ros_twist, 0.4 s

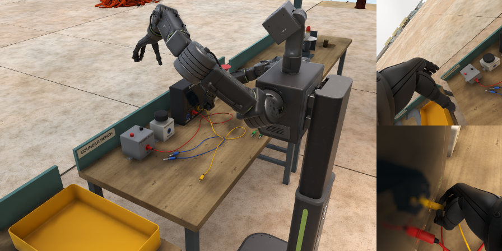R 648 -345 39, 48 42 -77, -5 -87 -50, 2, tips 10 29 89, 15 49 92, 5 38 53, -9 36 47, -19 35 42. L 526 211 536, 0 0 -100, -100 0 0, 81, tips 13 10 103, 18 -89 104, 3 -90 105, -11 -90 102, -24 -88 86. Base. Camera -293 1161 973, 49 -71 -50, -83 -55 -3

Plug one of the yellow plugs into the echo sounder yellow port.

right_twist: {linear: {x: -0.022, y: -0.002, z: 0.003}, angular: {x: 0.00, y: 0.00, z: 0.00}}
right_gripper: {position: 0.005}
right_thumb: {thumb_x: -0.018, thumb_y: -0.062, thumb_z: 0.037}
right_index: {index_x: -0.013, index_y: 0.060, index_z: 0.047}
right_middle: {middle_x: 0.000, middle_y: 0.000, middle_z: 0.000}
right_ring: {ring_x: 0.000, ring_y: 0.000, ring_z: 0.000}
right_little: {little_x: 0.000, little_y: 0.000, little_z: 0.000}
left_twist: {linear: {x: 0.002, y: -0.001, z: -0.001}, angular: {x: 0.00, y: 0.00, z: 0.00}}
left_gripper: {position: 0.081}
left_thumb: {thumb_x: 0.000, thumb_y: 0.000, thumb_z: 0.000}
left_index: {index_x: 0.000, index_y: 0.000, index_z: 0.000}
left_middle: {middle_x: 0.000, middle_y: 0.000, middle_z: 0.000}
left_ring: {ring_x: 0.000, ring_y: 0.000, ring_z: 0.000}
left_little: {little_x: 0.000, little_y: 0.000, little_z: 0.000}
cmd_vel: {linear: {x: 0.001, y: 0.000}, angular: {z: 0.002}}
